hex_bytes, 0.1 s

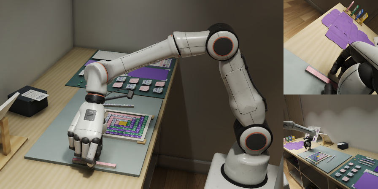R -115 756 1050, 1 100 0, -17 0 -99, 14, tips 24 42 154, 25 92 157, 9 61 105, -14 57 94, -30 55 84. Base. Camera 782, 2 43 90, 100 -6 0

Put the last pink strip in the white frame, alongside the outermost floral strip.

80B7FA80E800800800EE680084680080A7CA7F8800800800800800800800800800800800800
